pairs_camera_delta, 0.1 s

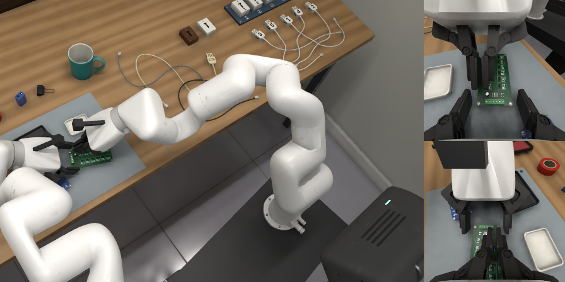R -377 12 1349, -81 45 37, -31 -87 38, 6. L -415 49 1359, 69 7 72, 31 87 -38, 74. Camera 1309, 19 -45 -87

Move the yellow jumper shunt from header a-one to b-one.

R: position x=+0 y=+0 z=+0 grip=+2 | L: position x=+0 y=+0 z=+0 rotation rx=-0.1 ry=+0.1 rz=+0.2
